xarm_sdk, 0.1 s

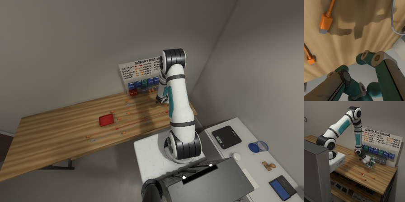R 534 -209 90, 34 -56 -75, 38 -65 66, 38, tips 0 28 100, 17 -6 147, 16 22 108, -15 20 107, -18 -6 147. Camera 10 163 950, 53 -19 -83, -33 -95 0
arm.set_servo_cartesian([533.6, -209.2, 89.9, 138.9, -0.5, 30.7])
arm.set_gripper_position(204)
arm.move_thumb(0.0, 28.3, 99.6)
arm.move_index(17.4, -5.9, 147.0)
arm.move_middle(16.1, 21.6, 107.9)
arm.move_ring(-15.3, 20.5, 107.4)
arm.move_little(-17.6, -6.0, 146.6)

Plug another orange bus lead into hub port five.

arm.set_servo_cartesian([496.1, -238.3, 87.2, 138.9, 0.3, 14.7])
arm.move_thumb(0.0, 28.2, 99.7)
arm.move_index(17.6, -5.8, 147.0)
arm.move_middle(16.1, 21.7, 107.9)
arm.move_ring(-15.4, 20.6, 107.4)
arm.move_little(-16.9, -6.6, 147.0)
